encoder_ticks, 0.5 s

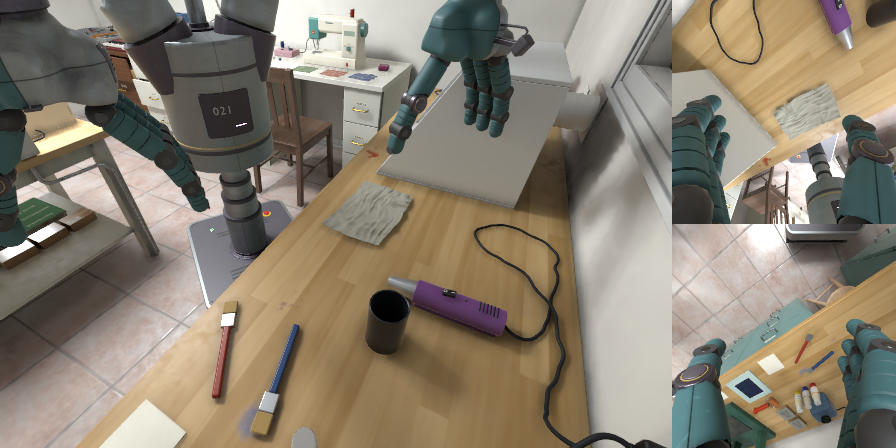R joints 4 38 0 92 -26 51 -78, 728 -279 1106, 0 0 -100, 0 100 0, 202, tips 0 -119 232, 37 116 235, 0 116 235, -37 116 235. L joints 5 40 -4 85 -22 54 95, 757 328 1112, 0 0 -100, 0 -100 0, 202, tips 0 120 232, 37 -117 234, 0 -117 234, -37 -117 234. Torso joints 240. Camera 1205 -162 1384, -67 36 -65, 47 88 1
2095,2480,2046,3096,1754,2630,1164,202,0,-119,232,37,116,235,0,116,235,-37,116,235,2104,2503,2003,3015,1803,2663,3125,202,0,120,232,37,-117,234,0,-117,234,-37,-117,234,240

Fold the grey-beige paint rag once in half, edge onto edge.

2073,2476,2047,3123,1748,2619,1186,184,0,-107,232,37,104,235,0,104,235,-37,104,235,2099,2509,1998,3022,1804,2652,3141,183,0,107,232,37,-103,235,0,-103,235,-37,-103,235,240
